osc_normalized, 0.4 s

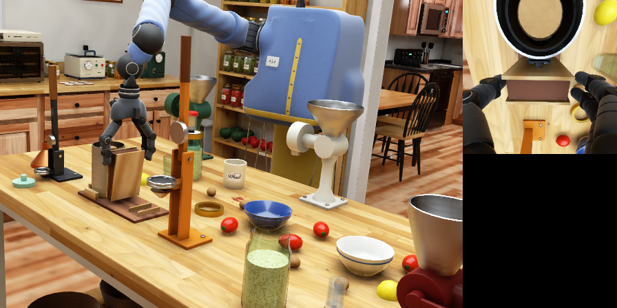R 983 -46 157, 0 -1 -100, -98 21 0, 113, tips 0 -68 177, 15 68 178, -15 67 178. Base. Camera 2102 1063 591, -81 -53 -25, -57 82 8

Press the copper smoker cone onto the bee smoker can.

[-0.002, -0.001, 0.076, 0.000, 0.000, 0.000, -0.48, 0.000, 0.000, 0.000, 0.000, 0.000, 0.000, 0.000, 0.000, 0.000, 0.000, 0.000, 0.000]
